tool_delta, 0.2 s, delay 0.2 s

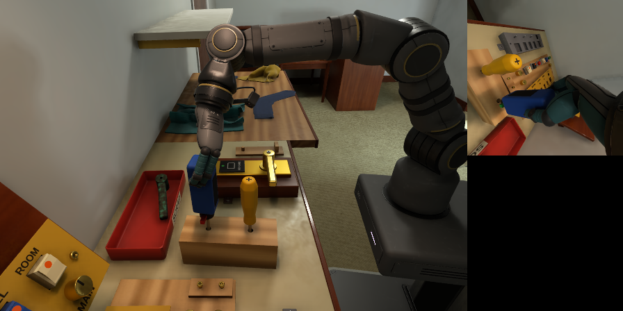R -71 276 383, -40 92 2, 7 5 -100, 33, tips 26 14 104, 17 62 105, 4 58 105. Base. Camera 487, -2 53 84, 100 3 0

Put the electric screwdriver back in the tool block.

R502500505500500500485t494528493i500485496m501489496 B500500500
